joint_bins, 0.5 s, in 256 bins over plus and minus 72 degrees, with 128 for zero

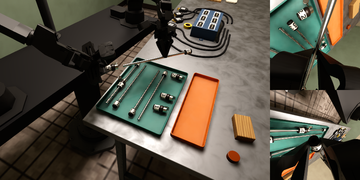R joints 34 5 119 61 41 -51, 348 -134 129, 5 73 -68, -70 52 50, 22. L joints 41 25 82 10 37 -97, 494 69 139, 39 -47 -79, 62 -50 60, 9. Camera 754 -538 587, -39 58 -72, 82 57 2

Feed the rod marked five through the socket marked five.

129 131 125 128 127 128 47 128 128 128 128 128 128 0
